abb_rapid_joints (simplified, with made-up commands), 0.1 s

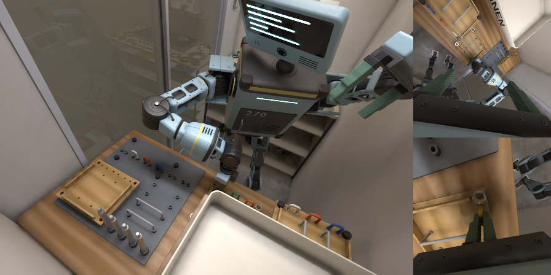R joints 111 45 -106 123 -101 76 16, 393 -178 56, 1 0 -100, -90 44 -1, 7. L joints 151 4 -75 40 -58 108 -112, 498 9 582, 3 -43 -90, 23 -88 42, 110. Torso joints 441. Base. Camera 851 -291 780, -72 2 -70, -7 99 10
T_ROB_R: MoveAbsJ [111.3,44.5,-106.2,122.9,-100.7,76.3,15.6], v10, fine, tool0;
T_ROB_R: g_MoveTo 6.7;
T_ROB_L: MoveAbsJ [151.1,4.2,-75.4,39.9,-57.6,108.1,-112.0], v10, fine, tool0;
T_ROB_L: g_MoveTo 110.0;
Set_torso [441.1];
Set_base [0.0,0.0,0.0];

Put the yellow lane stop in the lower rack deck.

T_ROB_R: MoveAbsJ [110.8,44.4,-106.5,122.5,-101.2,76.0,15.6], v30, fine, tool0;
T_ROB_R: g_MoveTo 0.0;
